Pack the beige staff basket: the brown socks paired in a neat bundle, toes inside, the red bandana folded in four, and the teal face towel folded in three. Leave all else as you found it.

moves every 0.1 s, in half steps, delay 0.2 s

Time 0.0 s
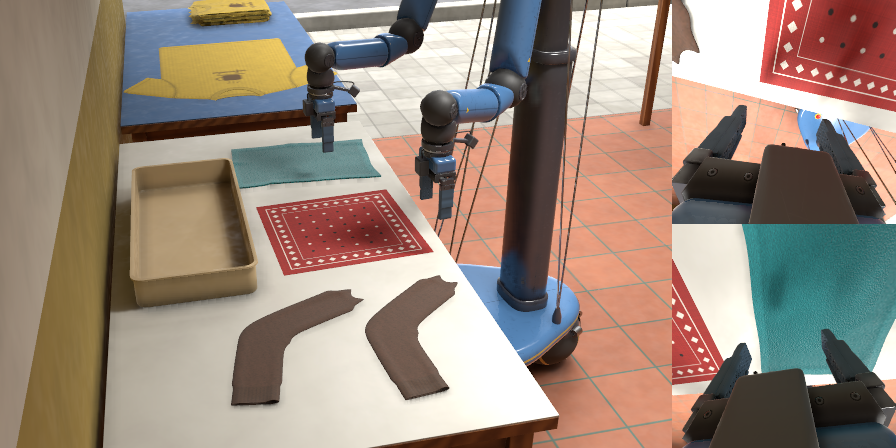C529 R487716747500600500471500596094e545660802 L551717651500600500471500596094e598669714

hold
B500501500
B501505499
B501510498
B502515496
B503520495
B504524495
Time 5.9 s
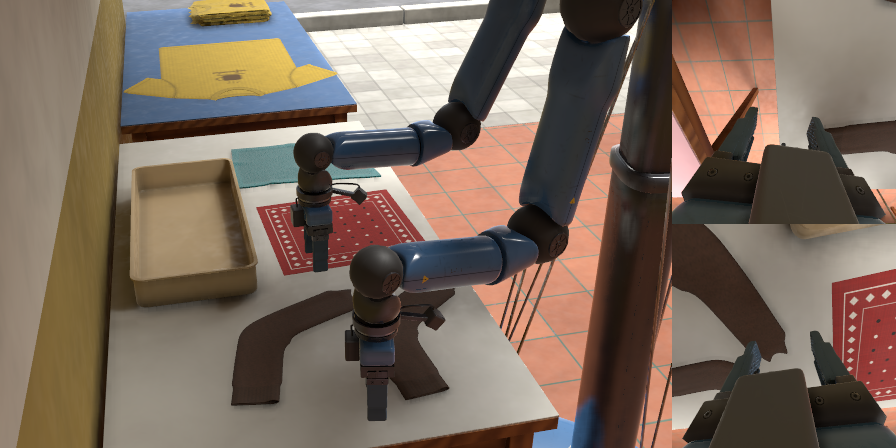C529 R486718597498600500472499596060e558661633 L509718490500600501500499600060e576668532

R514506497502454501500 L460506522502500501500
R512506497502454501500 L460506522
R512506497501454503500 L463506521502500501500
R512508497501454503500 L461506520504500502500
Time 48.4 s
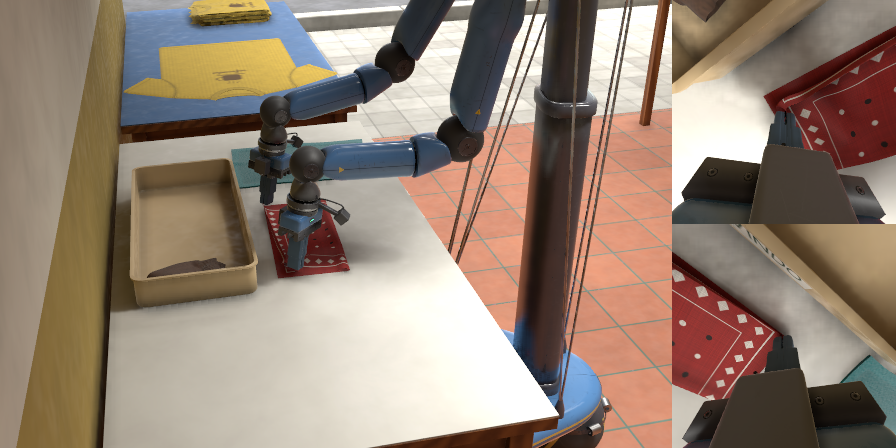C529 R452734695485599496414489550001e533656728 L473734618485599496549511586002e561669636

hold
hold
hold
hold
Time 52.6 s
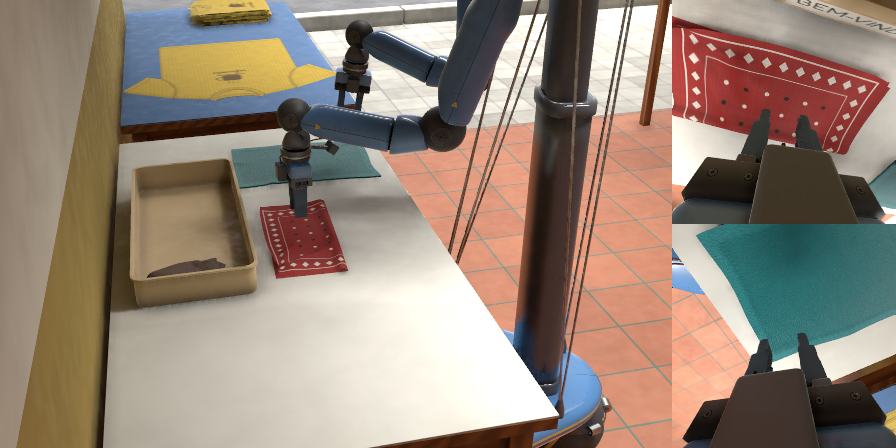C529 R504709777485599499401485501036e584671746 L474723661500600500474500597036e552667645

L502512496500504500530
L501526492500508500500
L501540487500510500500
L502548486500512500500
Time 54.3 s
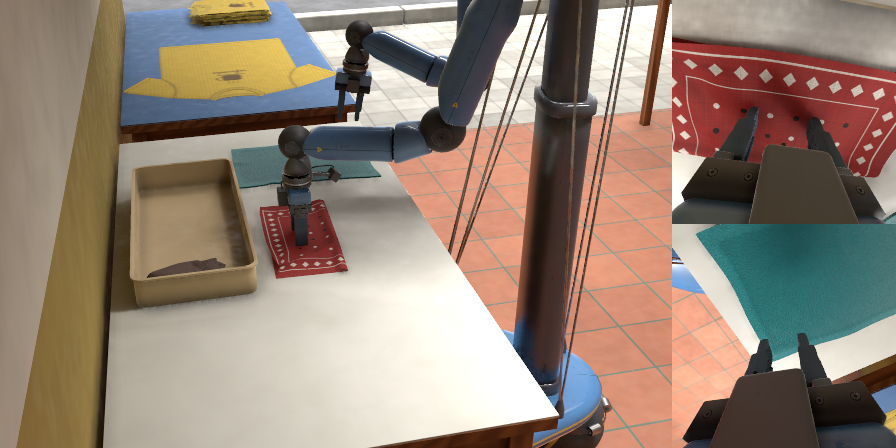C529 R504710777485599500401485501036e584671746 L474737658500600500484500599065e552667644

L502506501500500500490
L503506499500500500490
L503506499501500498490
L503506499501500498490
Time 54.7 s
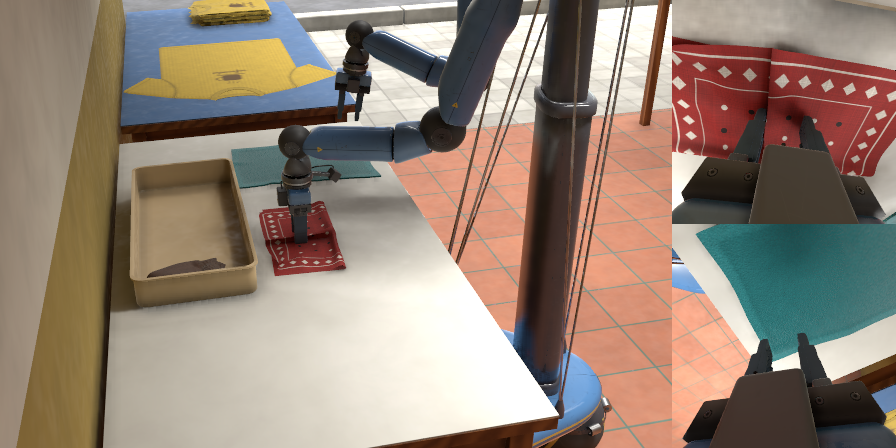C529 R504710777485599500401485501036e584671746 L474737658499600500484500599046e552667644

L503506499500500500490
L502506501500500500490
L502506501500500500490
L503506499500500500491
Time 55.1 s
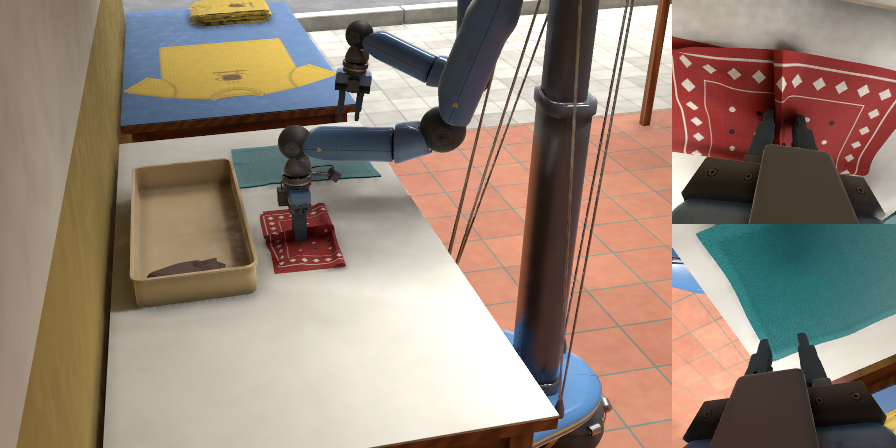C529 R504710777485599500401485501036e584671746 L474737657500600500484500599026e552667644

L503506499500500500492
L500506500500500500495
hold
hold
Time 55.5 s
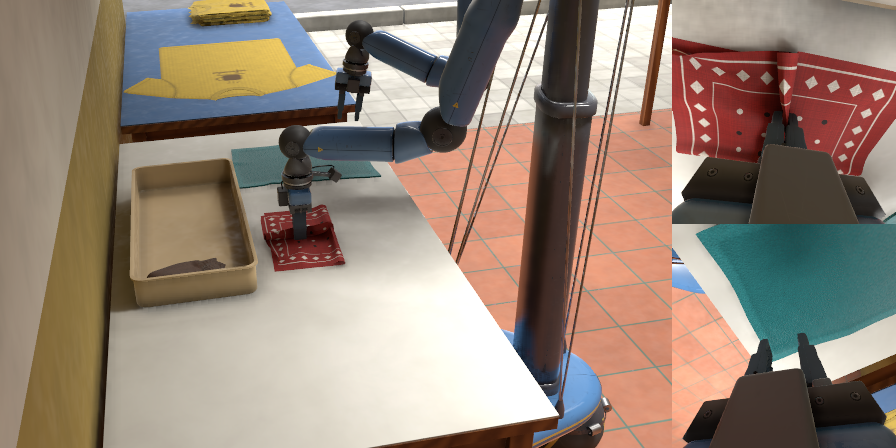C529 R504710777485599500401485501036e584671746 L474737658499600500484500599007e552667644

hold
hold
hold
hold
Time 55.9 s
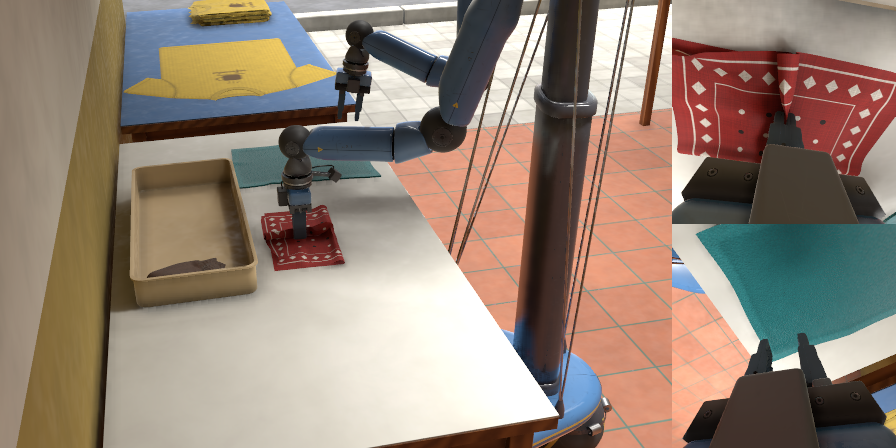C529 R504710777485599500401485501036e584671746 L474737658499600500484500599002e552667644

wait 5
L503494499
L503480499
L500464500
R500498500 L500452500
L500448500
L500450500
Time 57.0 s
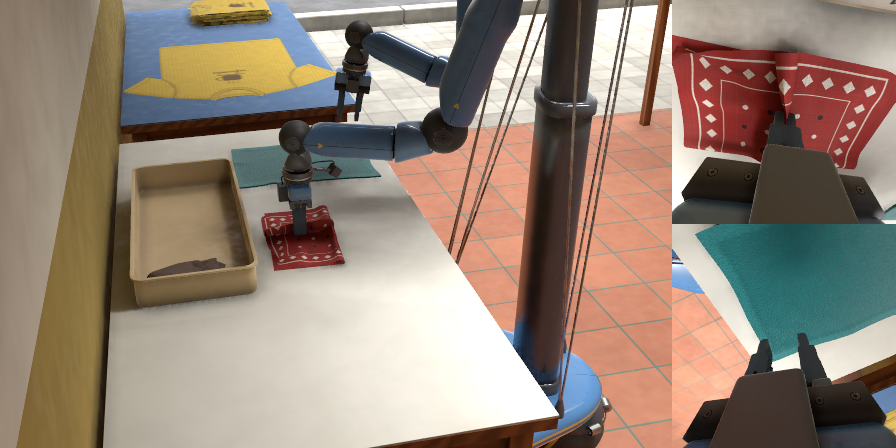C529 R504710777485599500401485501036e584671746 L474733657499600500484500599002e553667644

L500458500
L500470500
L500484500
hold
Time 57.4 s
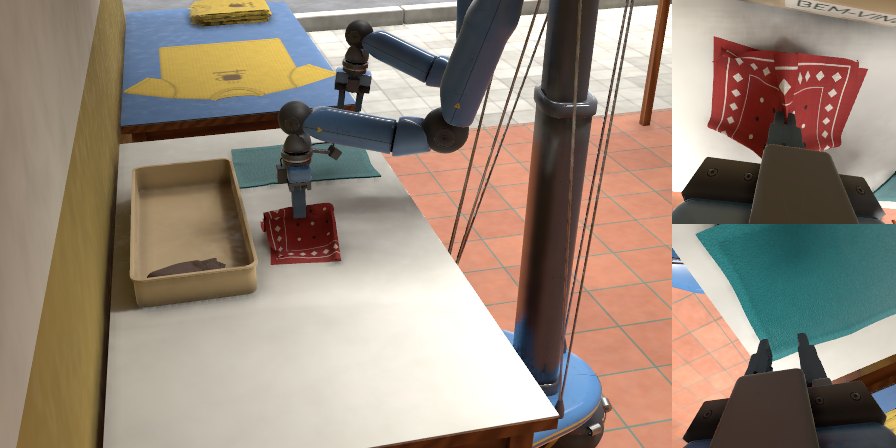C529 R504710777485599500401485501036e584671746 L474722657499600500484500599002e554667644

hold
hold
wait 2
L500482500
L498460499500502500500
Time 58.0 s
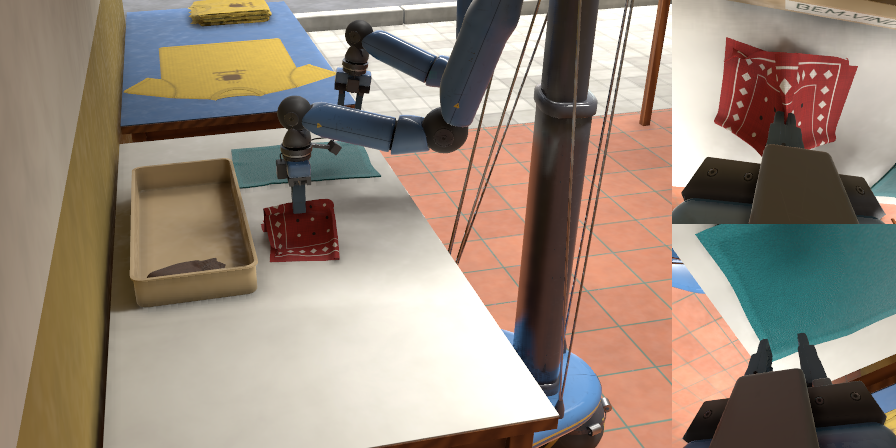C529 R504710777485599500401485501036e584671746 L474720657499600500484500599002e553667644

L496438498498506504500
L493424497495512507500
L488418497492520514500
L482416496489528521500
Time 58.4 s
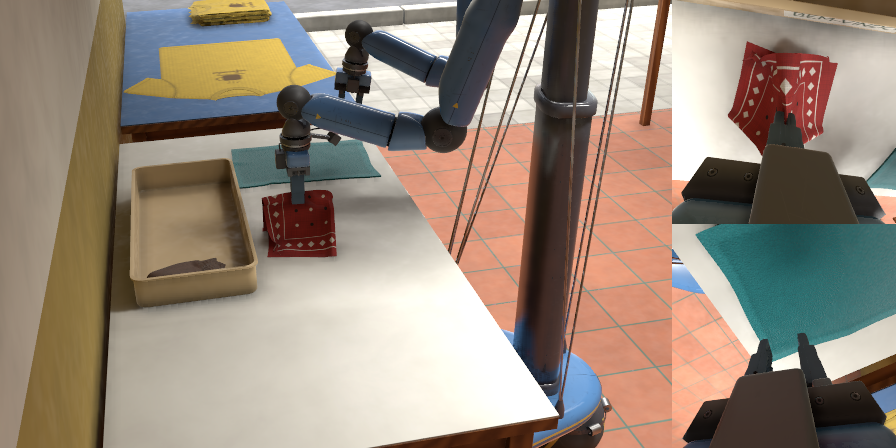C529 R504710777485599500401485501036e584671746 L474712657498600500486500599002e553667644

L478426495486534522500
L476436496485536524500
L476440496486536527500
L474442495486536527500
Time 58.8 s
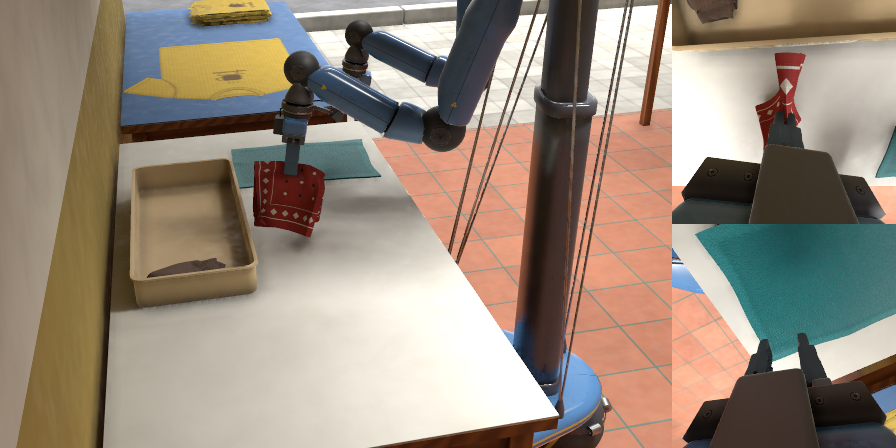C529 R504710777485599500401485501036e584671746 L470694656483598494506507600002e552667645

L466448494483538523500
L457452492482538521500
L446460488481538518500
L435470483478538515500
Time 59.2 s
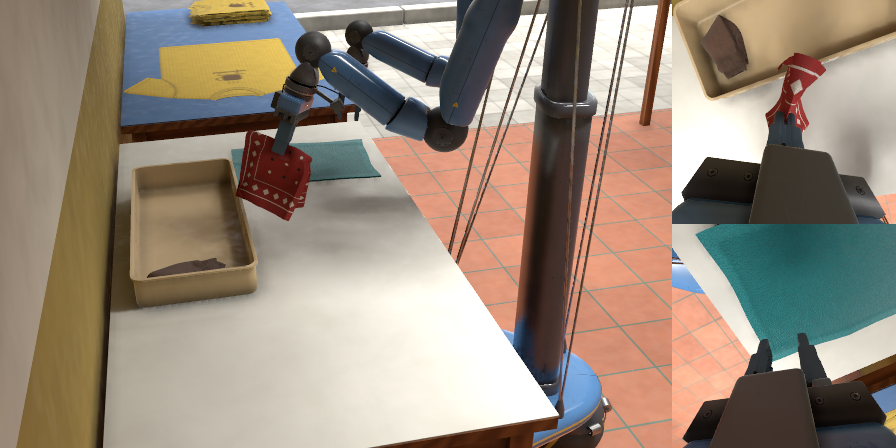C529 R504710777485599500401485501036e584671746 L464682655463592491531522593002e553667646

L424480480475536513500
L414488478474536510500
L410492476473536508500
L408494475471536507500
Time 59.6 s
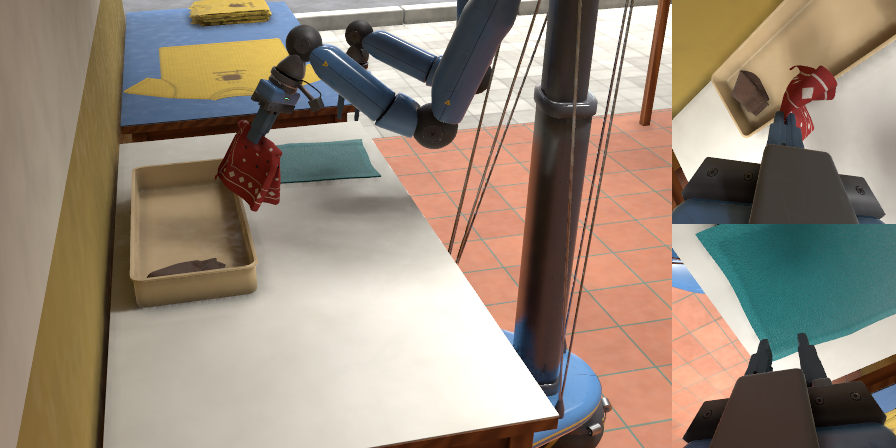C529 R504710777485599500401485501036e584671746 L450675652449585489552541575002e547665646

L406494475470534509500
L408494475473534508500
L412496477473534508500
L417496479475532507500
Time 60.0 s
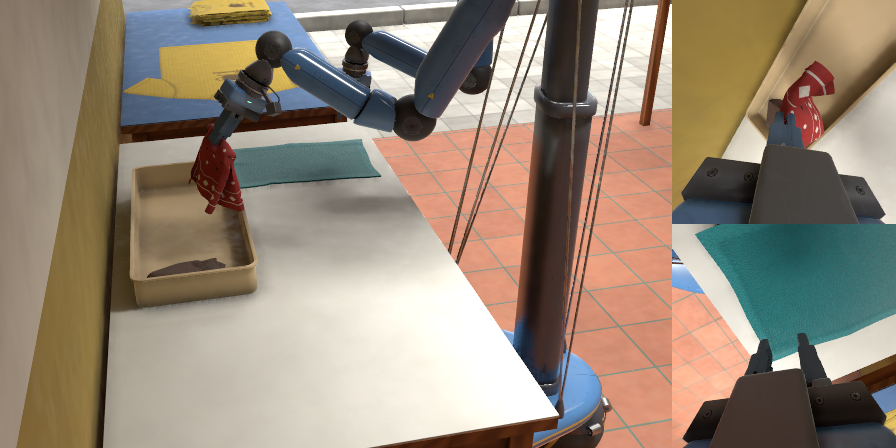C529 R504710777485599500401485501036e584671746 L429673647441580486566557548002e536660646

L435496483481526505500
L455498489485518504500
L476500494492508503500
L494498498
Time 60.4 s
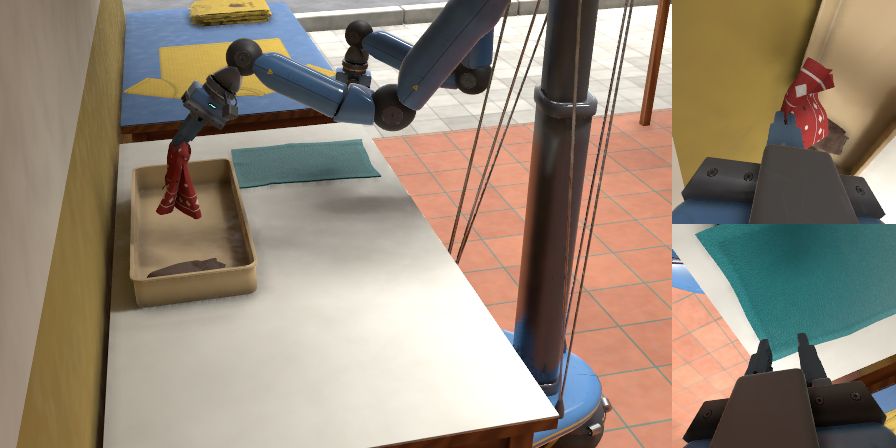C529 R504710777485599500401485501036e584671746 L412672642435575486572567520002e525654644

hold
hold
hold
hold
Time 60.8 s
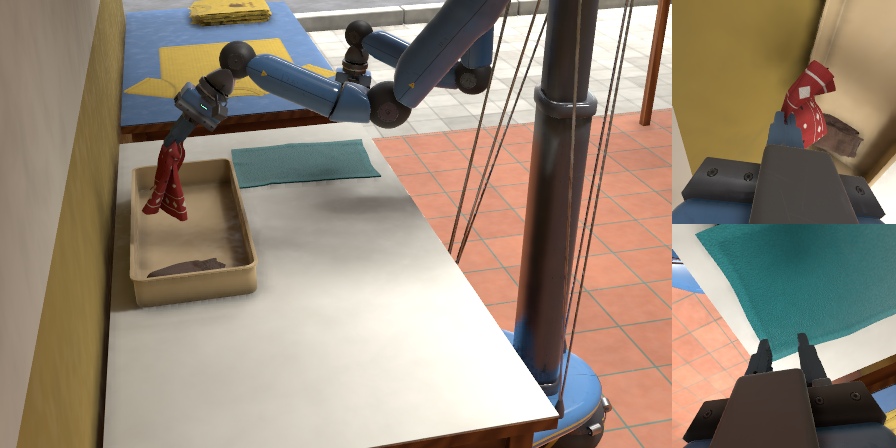C529 R504710777485599500401485501036e584671746 L408672641433573486571568515002e524653644

hold
hold
hold
hold
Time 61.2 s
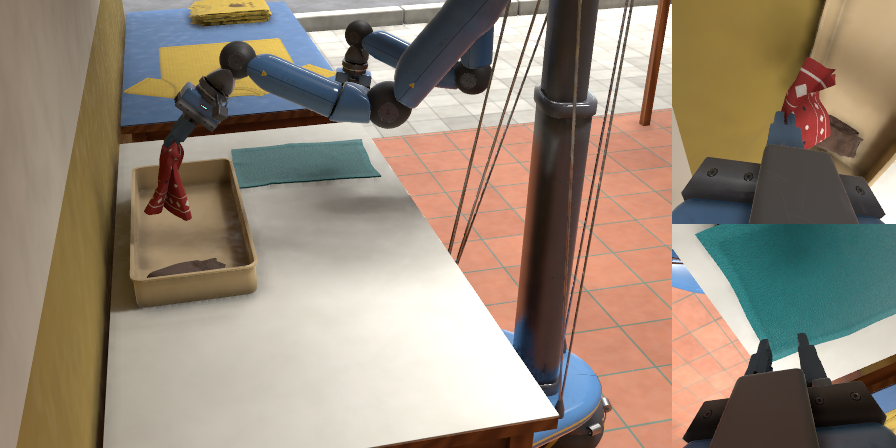C529 R504710777485599500401485501036e584671746 L409672641433573486571568516002e524653644

hold
hold
hold
hold
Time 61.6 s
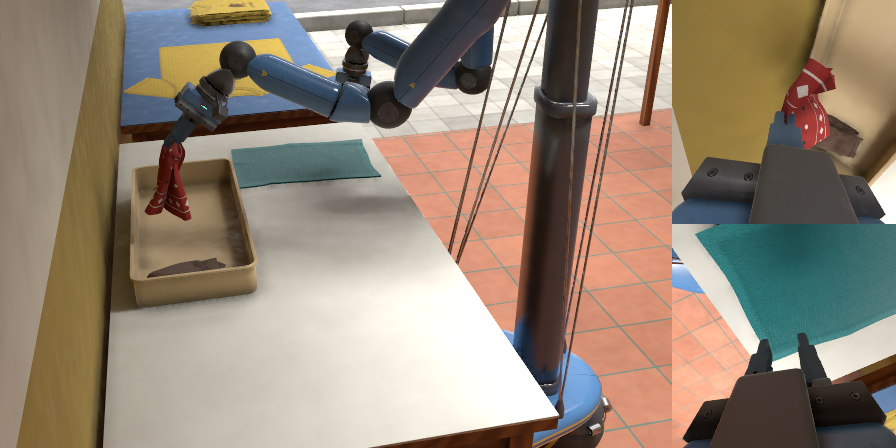C529 R504710777485599500401485501036e584671746 L409672641433573486571568516002e524653644

hold
hold
hold
L494516499499500502500
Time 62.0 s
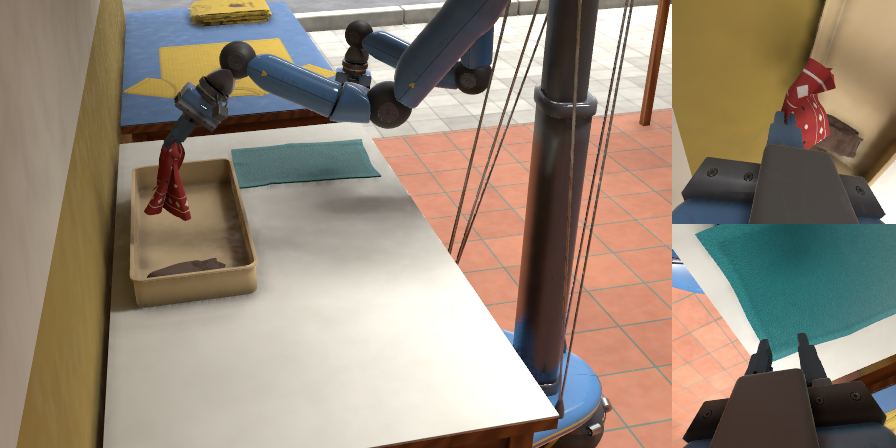C529 R504710777485599500401485501036e584671746 L409672641433573486571568516002e524653644

L485532495498502504500
L476548494498502506500
L470558494499500506500
L464562493499500506500
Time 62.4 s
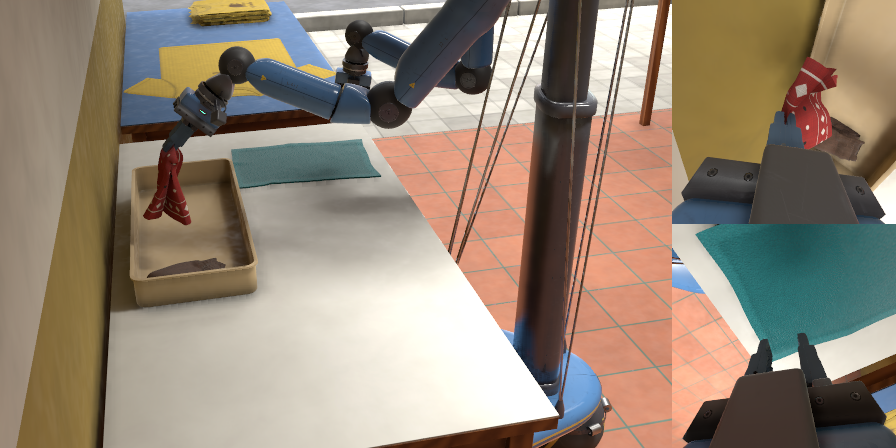C529 R504710777485599500401485501036e584671746 L407676641432572486571569515002e524653644

L460560491499500506500
L459560493499500506500
L467560495499500502500
L502556501501500492500
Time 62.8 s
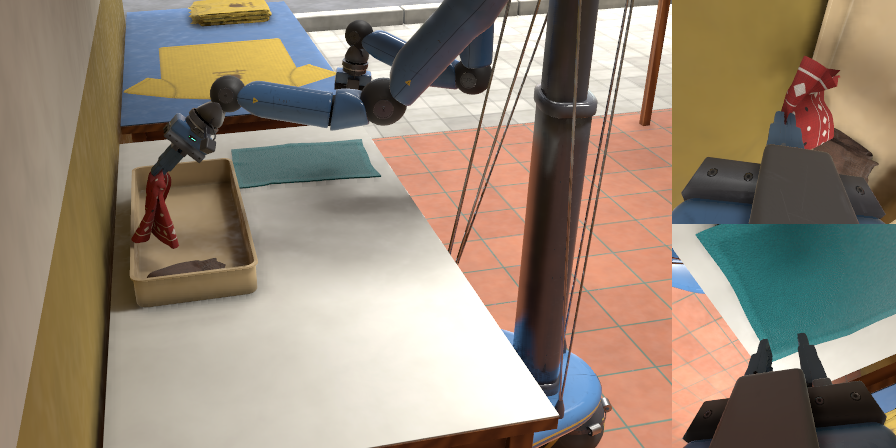C529 R504710777485599500401485501036e584671746 L399689639429569485568572515002e520650643

L538550508504500482500
L562546514505500478500
L570540515506502476500
L568540514504502476500
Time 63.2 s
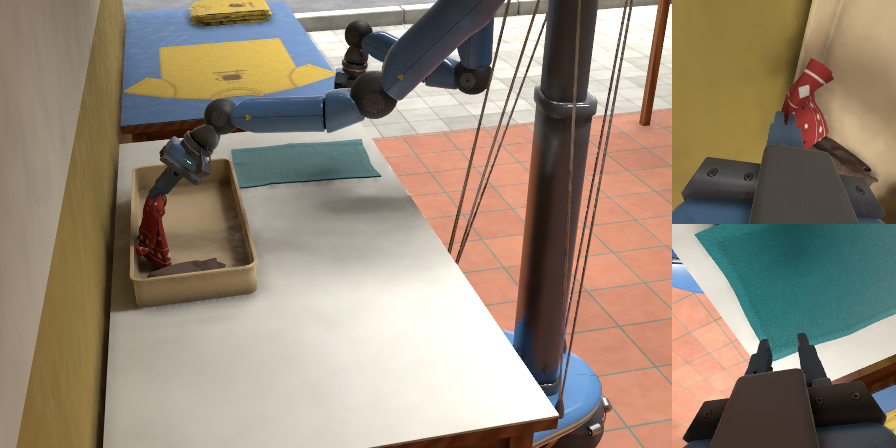C529 R504710777485599500401485501036e584671746 L399702639433573486572568515002e517648643

L563546514504500476500
L560554513506500476500
L554556511505500478500
L548560510504500480500
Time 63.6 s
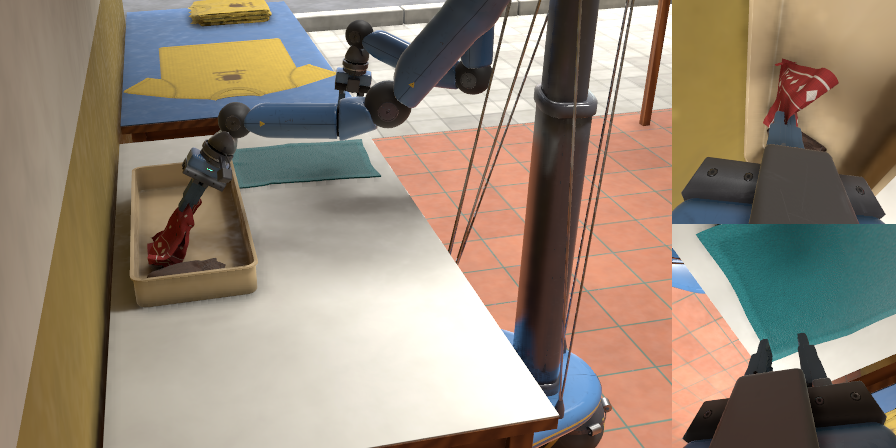C529 R504710777485599500401485501036e584671746 L414711642447584489582554517002e524653644

L542560509504500482500
L532552507503500484500
L522540505503500488500
L514532502501500492500
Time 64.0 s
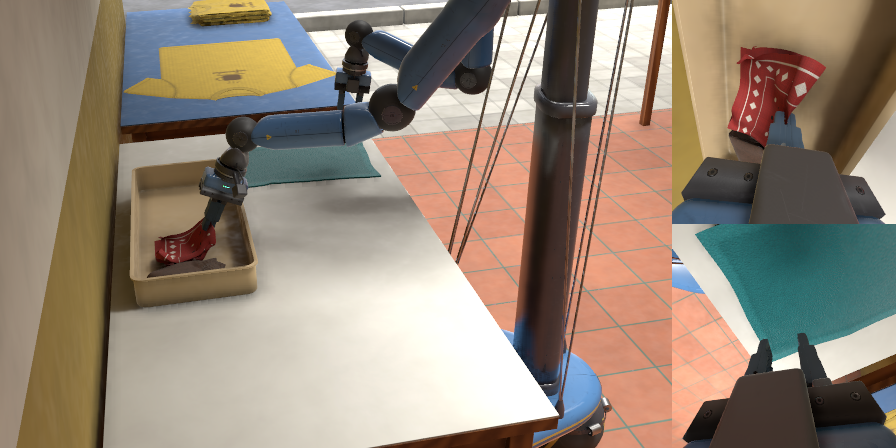C529 R504710777485599500401485501036e584671746 L425725645461592492590540519002e526654644

L511528500501500494500
L506516501
L502504501501500498500
hold
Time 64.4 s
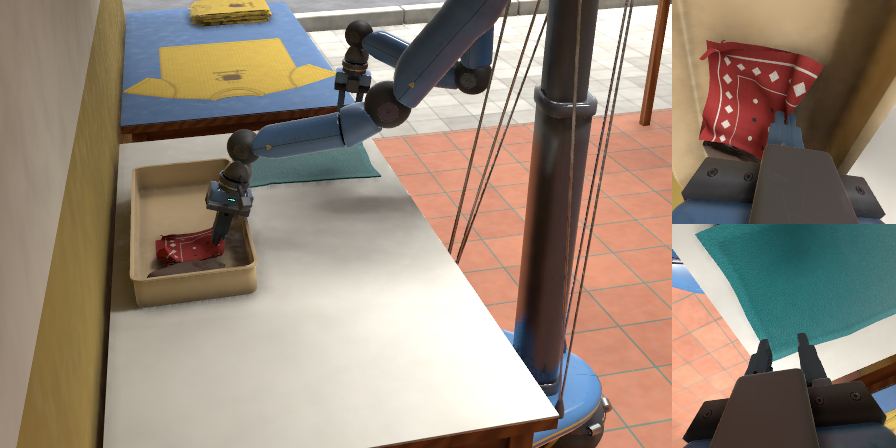C529 R504710777485599500401485501036e584671746 L428733645468594493592533519002e523652644

hold
hold
hold
R513506490 L500500500500500500528
R527512477501502498500
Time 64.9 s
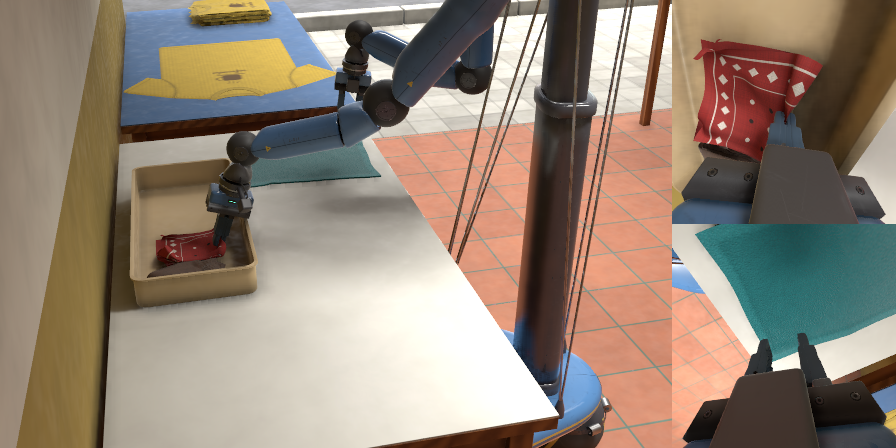C529 R504710777485599500401485501036e584671746 L429733645468595494593532520002e523652644

R545518461501506494500
R561524450499506493500 L503494499
R570528443499506493500 L504480500501500498500
R573530438500508491500 L506460501
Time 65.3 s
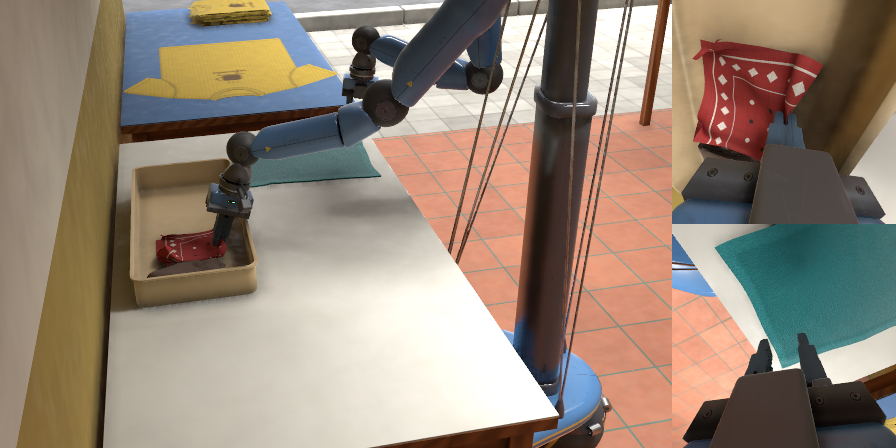C529 R511713770488599500401488504036e590670744 L429733646468595493593532520010e523652644

R576532435500510491500 L507434503502500496500
R575532437500508491500 L510416502
R571530442499508493500 L516404503499500497500
R563528446499508493500 L532408507
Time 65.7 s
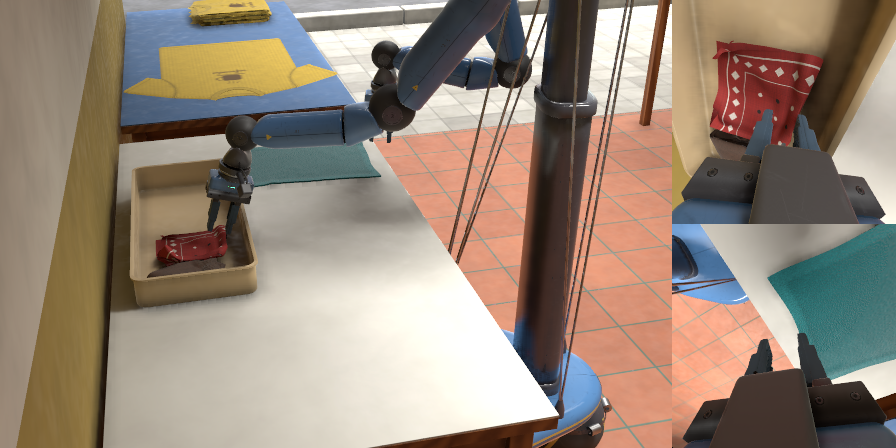C529 R527720756494600501401494510036e607666742 L430722646470595494593531520030e526654644

R549520458498506495500 L562434514
R534514471497502497500 L590466519
R519506486499502497500 L603486525501502498500
R506502496 L605496528502504496500
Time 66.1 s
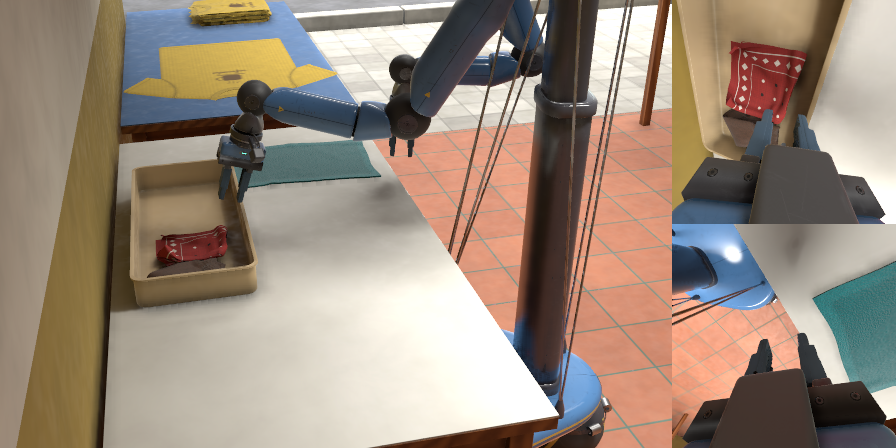C529 R540725746499600500401499515036e619661749 L440706648471595494593530520030e534659644

L604510536501506494500
L601520544500508491500
L597526549500512489500
L595530552500512489500
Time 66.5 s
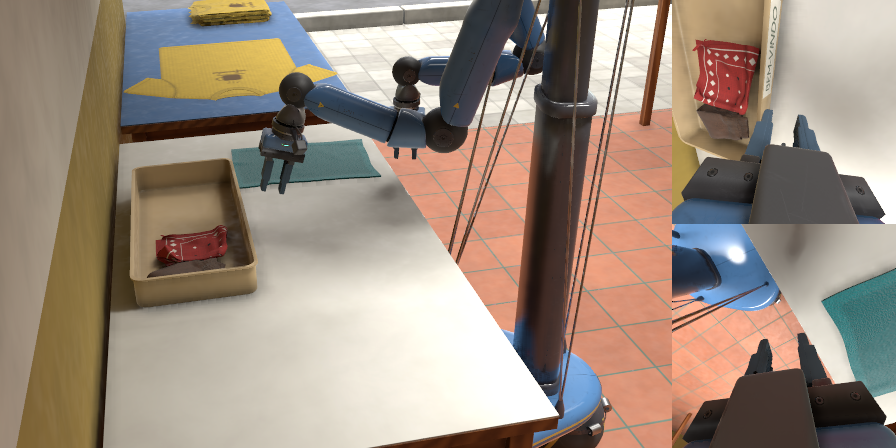C529 R541726745500600500401500515036e621660751 L463705655473596495595527517030e553667644

L597530553501512487500
L596528550501514487500
L596528550501514487500
L596530550500512489500
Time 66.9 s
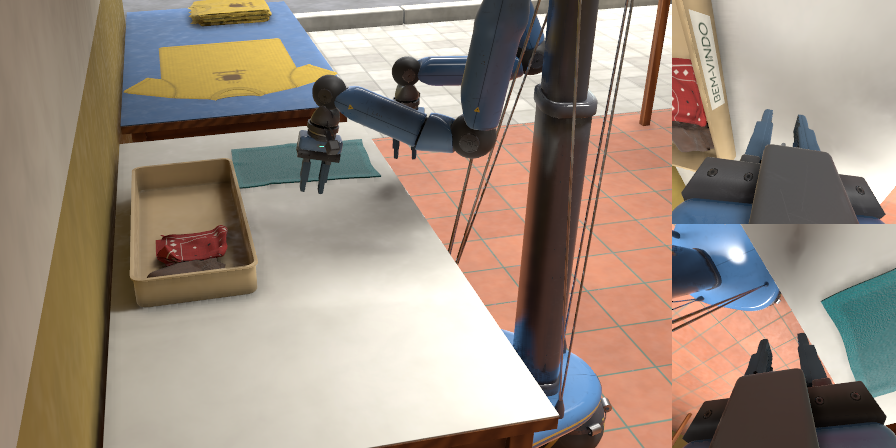C529 R541726745500600500401500515036e621661751 L484711666481598497598520508030e568670643

L594528550500512489500
L594528550501512487500
L595528552501512487500
L595528552500512489500
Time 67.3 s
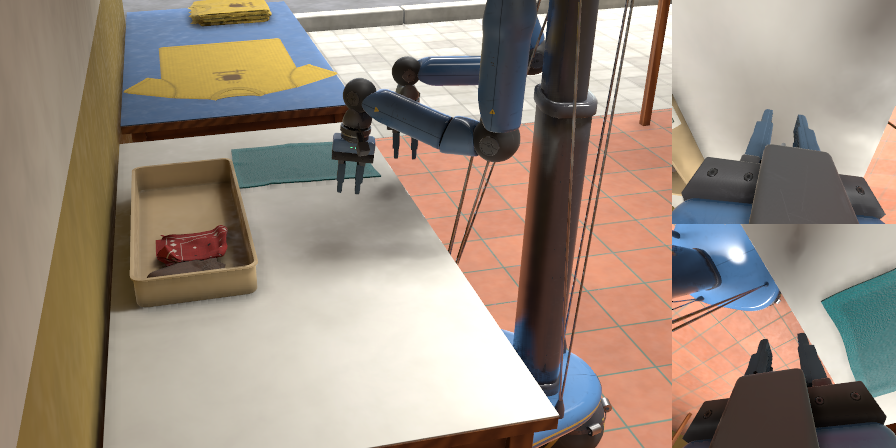C529 R541726745500600500401500515036e621661751 L505718677488599499599512498030e580671639

L590526548502512490500
L582524542502512490500
L564520534501508492500
L544514524501506492500
